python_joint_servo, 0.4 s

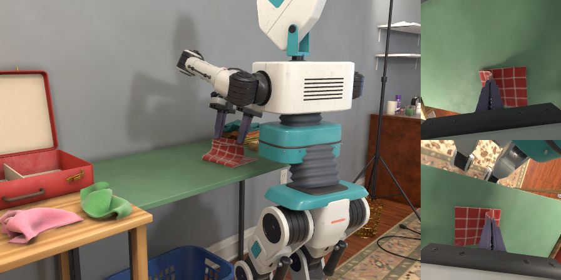R joints 93 16 -92 115 -90 69 -100, 326 72 100, 0 32 -95, -33 90 30, 3. L joints 107 13 -113 82 -70 92 82, 454 113 100, -15 28 -95, 30 -90 -31, 3. Torso joints 316. Base. Camera -975 870 421, 87 -44 -20, -45 -89 0
right.servo_j([1.631, 0.284, -1.609, 2.011, -1.578, 1.209, -1.739])
right.gripper.move(0.003)
left.servo_j([1.867, 0.225, -1.978, 1.437, -1.218, 1.608, 1.434])
left.gripper.move(0.003)
torso.move(0.316)
base.move(0.000, 0.000, 0.000)

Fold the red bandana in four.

right.servo_j([1.569, 0.398, -1.628, 2.049, -1.609, 1.145, -1.824])
right.gripper.move(0.000)
left.servo_j([1.816, 0.104, -2.000, 1.304, -1.226, 1.638, 1.427])
left.gripper.move(0.001)
